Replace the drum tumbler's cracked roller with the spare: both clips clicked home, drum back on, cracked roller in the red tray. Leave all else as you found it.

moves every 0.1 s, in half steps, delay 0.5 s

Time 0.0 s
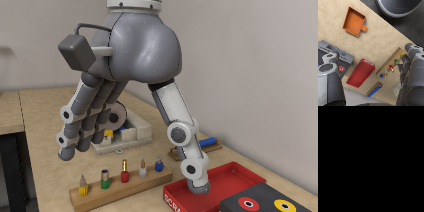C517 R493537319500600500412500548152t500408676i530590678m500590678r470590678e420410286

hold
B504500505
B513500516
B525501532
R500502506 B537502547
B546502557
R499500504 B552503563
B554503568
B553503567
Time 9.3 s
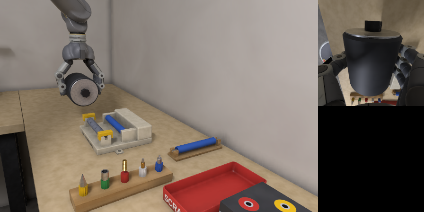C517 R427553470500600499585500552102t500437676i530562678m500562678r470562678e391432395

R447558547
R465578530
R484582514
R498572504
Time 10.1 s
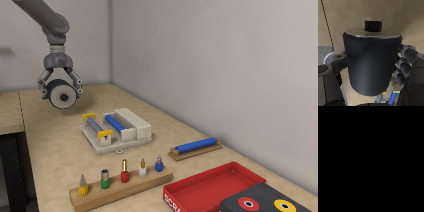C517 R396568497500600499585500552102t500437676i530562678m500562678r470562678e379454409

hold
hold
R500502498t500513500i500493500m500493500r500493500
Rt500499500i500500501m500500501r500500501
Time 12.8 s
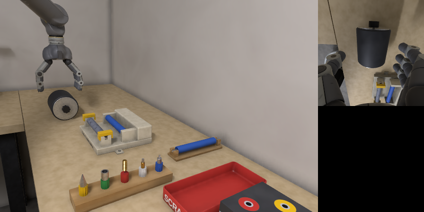C517 R397557497500600500585500552128t500423676i530575678m500574678r470574678e379450407

Rt500497501i500508499m500503500r500508499
Rt500492501i500522495m500508500r500522495
Rt500489501i500539486m500513500r500539486
Rt500490501i500538483m500513500r500538483
Ri500527485r500527485
Rt500494499i500512492
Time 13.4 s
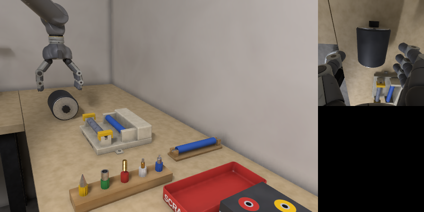C517 R397556497500600500585500552128t500423676i530575678m500574678r470575678e379450407

Ri500507494r500507495
Rr500505496
R502500498t500503500m500496500
R513500487t500512500i500502499m500488500
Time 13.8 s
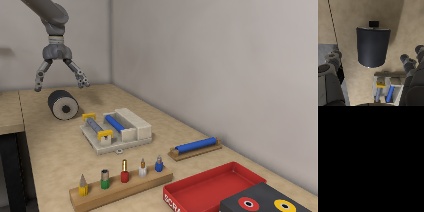C517 R397556497500600500585500552152t500412677i530614665m500589678r470614665e379450407

R527500475r500501499
R542498460t500510499m500490499
R553498451502500498500t500508499m500490499
R556498448t500507500m500489500e509460475
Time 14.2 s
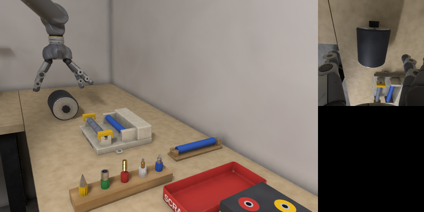C517 R397556497500600500585500552152t500408676i530623658m500591678r470625657e379450407

R556498446500500498500t500506500m500488500
R558500446500500496500t500507500m500488500
R560500444500500496500t500507500m500488500
R560500444502500496500t500508499m500488500
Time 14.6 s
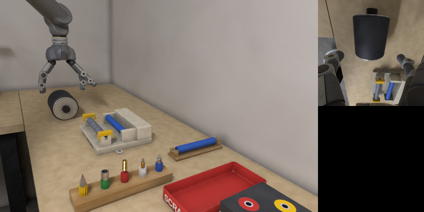C517 R404556490500600500585500552133t500420676i530625657m500577678r470622659e381446404

R558500446502500496500t500508499m500488500
R558500444500500496500t500508499m500488500
R558504446500500496500t500509500m500488500
R549520455t500509500m500488500
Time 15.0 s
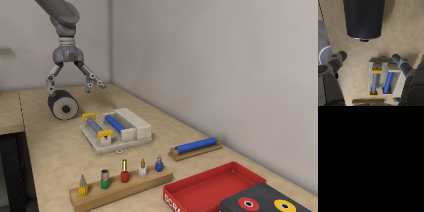C517 R417556478502600502585497553111t500428676i530625657m500563678r470622659e384437399

R536534468t500510500m500495500
R522540482t500510500m500495500
R509534493t500510500
R500520496t500512500
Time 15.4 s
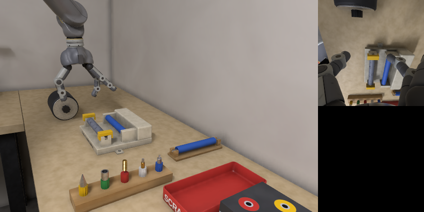C517 R430557466505600504585494553089t500437676i530625657m500549678r470622659e389430393

Rt500501500
Rt500506499i500498501m500489498r500501499
Rt500503500i500500499m500499500r500502498
Rt500505500i500501499m500501500
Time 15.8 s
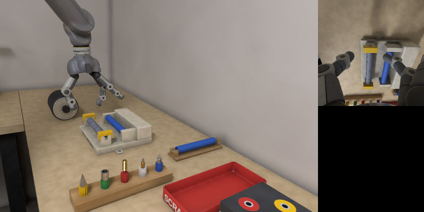C517 R437564459506600503585493552070t500447676i530625657m500540678r470622659e393430393

R500512502t500505501r500503497
R500532502r500504496
R500540502t500502500r500505496
R500534502
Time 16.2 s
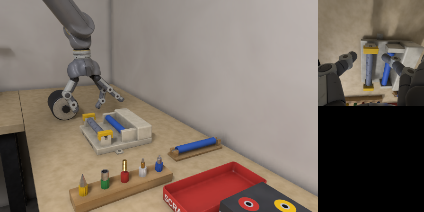C517 R437565459506600503585493552058t500454676i530623658m500535677r470622660e394431394

R500520500
Rr500501499
hold
hold
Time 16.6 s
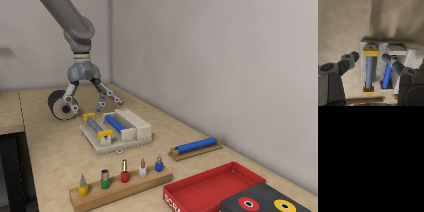C517 R437570459506600503585493553056t500459676i530625656m500538678r470621660e394433395

R500500500
Rt500504500m500496500
Rt500505500
Rm500495500
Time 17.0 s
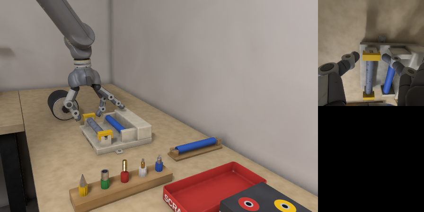C517 R437574460506600503585493552056t500459676i530625656m500538678r470625656e395436397

Rt500505500m500496500
Rt500505500m500496500
Rt500505500m500501500
Rt500505500m500501500
Rt500501500m500499500
Rt500512496i500496503m500480494r500496503
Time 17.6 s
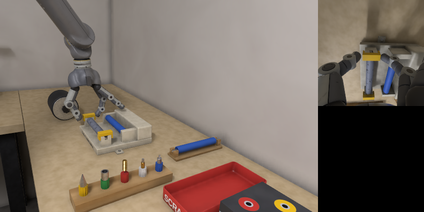C517 R437574460506600503585493552048t500463676i530625656m500534678r470625657e395436397

Rt500524491i500493506m500461485r500493506
R500498500t500534485i500493506m500449475r500493506
R500488500i500492506r500492506
R500476500t500534485i500492506r500492506
R500462500i500492506r500492506
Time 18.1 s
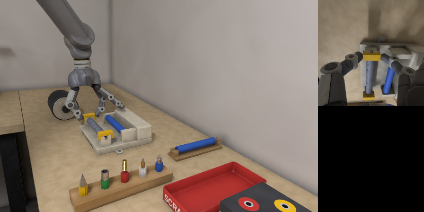C517 R437574460506600503585493552043t500467676i530625656m500534678r470625657e395436397

R496460502t500533486i500492505r500492505
R480462518i500492505r500492505
R462466536i500492505r500492505
R447492549i500492505r500492505
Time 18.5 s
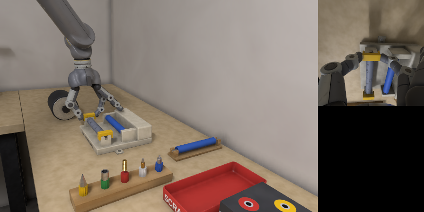C517 R437573460506600503585493552038t500470675i530616664m500530677r470616664e395436397

R444526550i500492505r500492504
R460560538
R476580522
R489578507i500499500r500496502
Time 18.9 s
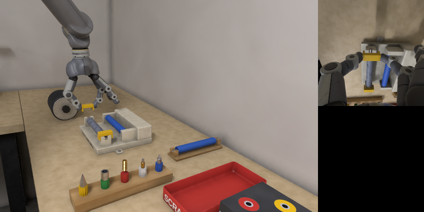C517 R434564462506600504585493552038t500470675i530607670m500531677r470607670e393432394

R498562502
R502544500
R502530498i500498500
R500514500
